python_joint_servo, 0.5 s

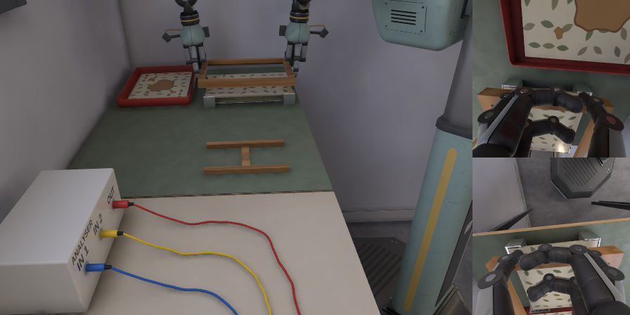R joints 100 10 -107 107 -69 2 49, 445 27 85, 4 7 -100, -73 68 2, 90, tips 0 -56 145, 23 -22 97, 0 52 147, -23 -22 97. L joints 103 21 -129 58 -68 32 -93, 660 257 90, -7 -4 -100, 75 -66 -2, 90, tips 0 54 145, 23 22 98, 0 -54 147, -23 22 98. Torso joints 760. Base. Camera -350 990 497, 64 -56 -52, -67 -74 -4
right.servo_j([1.746, 0.178, -1.864, 1.866, -1.203, 0.038, 0.864])
right.gripper.move(0.090)
right.move_thumb(0.000, -0.056, 0.145)
right.move_index(0.023, -0.022, 0.097)
right.move_middle(0.000, 0.052, 0.147)
right.move_ring(-0.023, -0.022, 0.097)
left.servo_j([1.793, 0.358, -2.251, 1.008, -1.182, 0.563, -1.629])
left.gripper.move(0.090)
left.move_thumb(0.000, 0.054, 0.145)
left.move_index(0.023, 0.022, 0.098)
left.move_middle(0.000, -0.054, 0.147)
left.move_ring(-0.023, 0.022, 0.098)
torso.move(0.760)
base.move(0.000, 0.000, 0.000)

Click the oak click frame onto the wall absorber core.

right.servo_j([1.688, 0.173, -1.900, 1.841, -1.155, -0.038, 0.836])
right.move_thumb(0.000, -0.054, 0.144)
right.move_middle(0.000, 0.053, 0.147)
left.servo_j([1.727, 0.367, -2.223, 1.041, -1.138, 0.516, -1.575])
left.move_index(0.023, 0.021, 0.097)
left.move_middle(0.000, -0.053, 0.147)
left.move_ring(-0.023, 0.021, 0.097)
base.move(0.000, 0.000, -0.001)
